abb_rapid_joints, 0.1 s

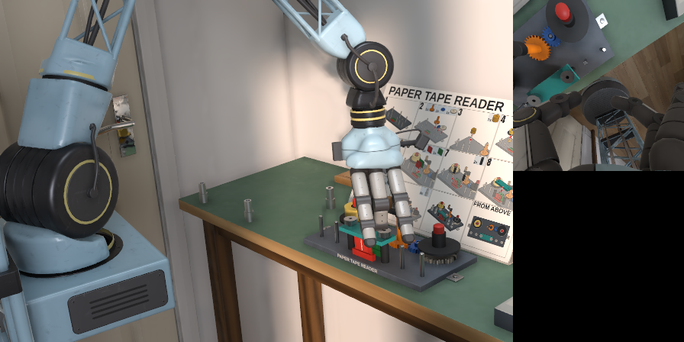R joints -29 28 -39 123 17 39 96, 574 -68 116, -5 -11 -99, -45 -88 12, 47, tips 0 -40 164, 30 124 157, 0 30 160, -30 124 157. Torso joints 459. Base. Camera -125 -1006 621, 43 85 -32, 87 -48 -9
MoveAbsJ [-28.9,27.6,-39.5,122.6,17.3,38.8,95.9], vmax, fine, tool0;
g_MoveTo 46.6;
Set_thumb [0.0,-39.9,164.5];
Set_index [30.3,124.4,157.2];
Set_middle [0.0,30.0,160.2];
Set_ring [-30.3,124.3,156.8];
Set_torso [458.9];
Set_base [0.0,0.0,0.0];

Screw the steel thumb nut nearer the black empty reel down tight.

MoveAbsJ [-27.8,27.5,-38.1,122.6,18.1,37.9,94.0], vmax, fine, tool0;
g_MoveTo 36.2;
Set_thumb [0.0,-30.9,158.5];
Set_index [30.3,124.5,157.8];
Set_middle [0.0,27.7,160.4];
Set_ring [-30.3,124.3,156.7];
